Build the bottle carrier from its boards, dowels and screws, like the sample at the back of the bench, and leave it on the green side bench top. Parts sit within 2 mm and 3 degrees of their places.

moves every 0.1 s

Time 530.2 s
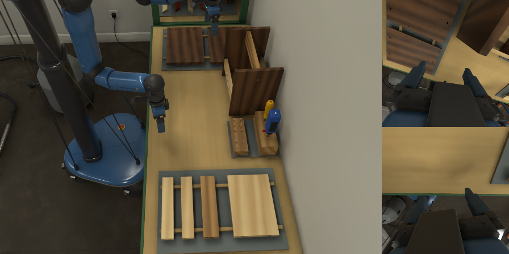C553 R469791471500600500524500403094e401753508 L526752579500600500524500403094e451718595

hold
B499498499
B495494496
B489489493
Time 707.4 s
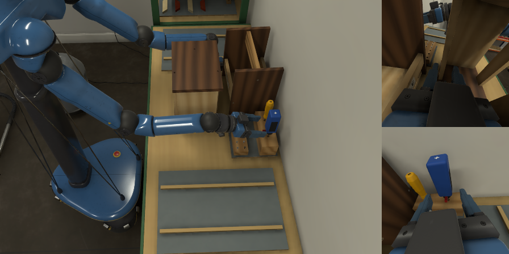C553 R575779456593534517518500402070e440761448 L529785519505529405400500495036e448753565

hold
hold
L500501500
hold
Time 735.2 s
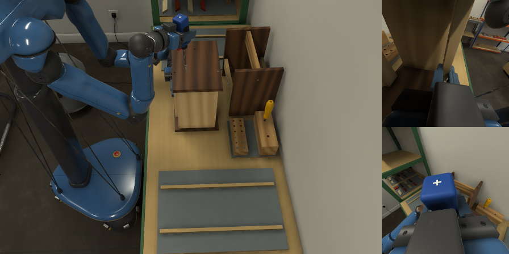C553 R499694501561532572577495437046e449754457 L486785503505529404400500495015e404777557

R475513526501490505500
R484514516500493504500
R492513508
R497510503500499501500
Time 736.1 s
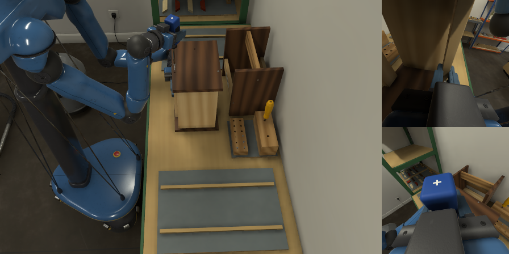C553 R491702509552534578584500445046e443759460 L486785503505529404400500495015e404777557

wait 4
R500500500
R501500499
hold
hold
hold
R499500500
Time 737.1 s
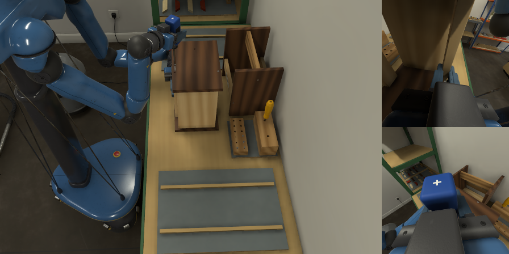C553 R491702509552534578584500445046e442759460 L486785503505529404400500495015e404777557

R499502500
R499504500 L500501499
R498505499500499500500
R498507499
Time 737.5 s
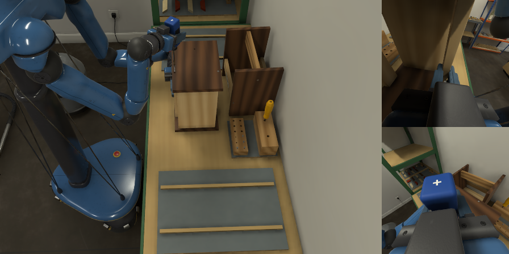C553 R491704509551535579584500446046e441761459 L486785503505529404400500495015e404777557

R499508499
R500509499
R500509499
R500508500
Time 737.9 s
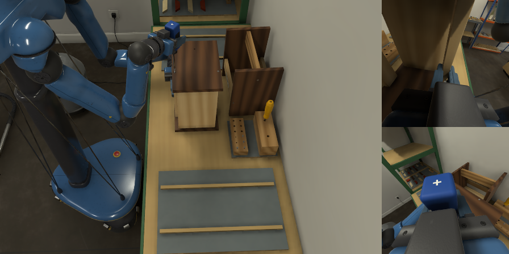C553 R491708509551534579584500446046e437764458 L486785503505529404400500495015e404777557

R500506500
R499503500
R500504500
hold
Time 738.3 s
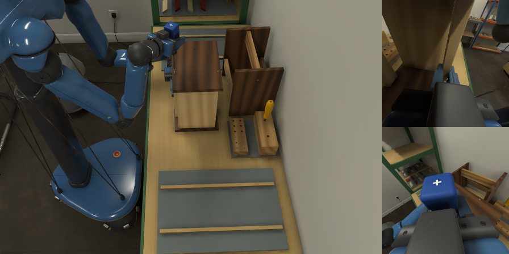C553 R490708509551534579584499446046e436764458 L486785503505529404400501495015e404777557

hold
R502505500
hold
hold
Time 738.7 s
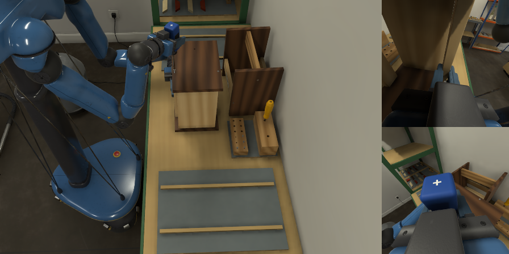C553 R490709509551534579584499446046e435764458 L486785503505529404400501495015e404777557

hold
hold
R501504500
hold
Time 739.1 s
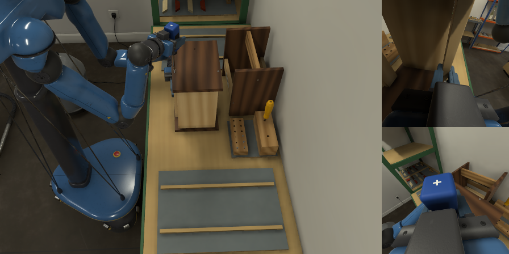C553 R490709509551534579584499446046e435765458 L486785503505529404400500495015e404777557

hold
R501505500
R501507500
R502509500
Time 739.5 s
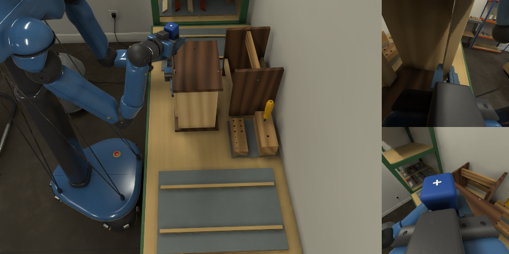C553 R490709509551534579584499446046e435765458 L486785503505529404400501495015e404777557

R502511500
hold
R503512500
hold
